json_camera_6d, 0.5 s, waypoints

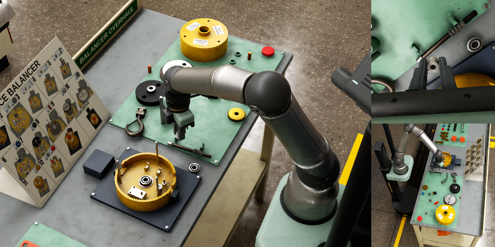R -19 30 1632, 2 67 74, 47 65 -60, 17. Camera 2236, -1 -67 -74
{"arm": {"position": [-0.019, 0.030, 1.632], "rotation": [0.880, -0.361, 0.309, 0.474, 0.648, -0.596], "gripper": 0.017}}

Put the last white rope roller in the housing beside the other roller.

{"arm": {"position": [-0.053, 0.110, 1.536], "rotation": [0.900, -0.333, 0.281, 0.435, 0.662, -0.610], "gripper": 0.000}}
